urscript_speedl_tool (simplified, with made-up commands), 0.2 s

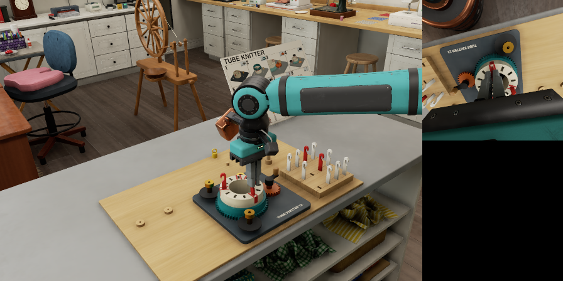R 79 549 821, 0 100 0, -81 0 -59, 4. Camera 674, -2 46 89, 100 5 0

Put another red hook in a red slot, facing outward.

speedl(in_tool([0.000, -0.002, -0.001, 0.01, 0.01, 0.00]), a=5)
rq_move(211)
